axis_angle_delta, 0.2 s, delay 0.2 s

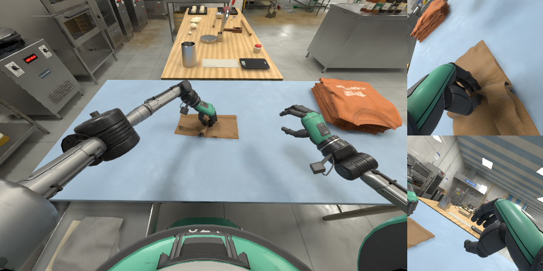R 461 -302 963, 72 32 -62, 59 18 79, 41, tips 15 19 125, 21 74 126, 4 75 126, -12 75 122, -27 77 110. L 578 -18 816, 0 -1 -100, 4 100 -1, 5, tips 16 -41 122, 21 -60 125, 4 -61 124, -13 -58 122, -28 -60 110. Base. Head 0 48. Camera 113 0 1334, 61 0 -80, 0 -100 0

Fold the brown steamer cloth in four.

right position: 0.0 0.0 0.0; gripper: 4.1; thumb: 0.0 0.0 0.0; index: 0.0 0.0 0.0; middle: 0.0 0.0 0.0; ring: 0.0 0.1 0.0; little: 0.0 0.0 0.0
left position: -0.1 0.2 2.1; rotation: 0.85 0.51 0.14 0.3; gripper: 0.0; thumb: 0.1 -0.8 -0.3; index: 0.0 0.8 -0.2; middle: 0.0 0.4 -0.1; ring: 0.0 0.1 0.0; little: 0.0 0.1 0.0
base: 0.0 0.0 0.0
